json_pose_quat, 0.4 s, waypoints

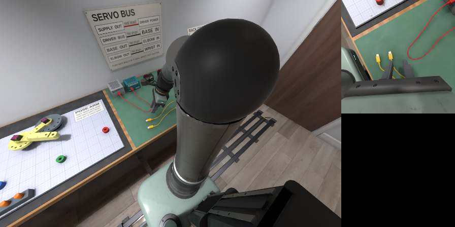R 375 -47 67, 18 39 -90, 91 -41 0, 27. Camera -6 106 526, 51 -36 -78, -58 -82 0
{"arm": {"position": [0.375, -0.047, 0.067], "rotation": [0.117, -0.820, -0.530, -0.185], "gripper": 0.027}}

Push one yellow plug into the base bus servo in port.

{"arm": {"position": [0.355, -0.029, 0.049], "rotation": [0.131, -0.786, -0.579, -0.173]}}
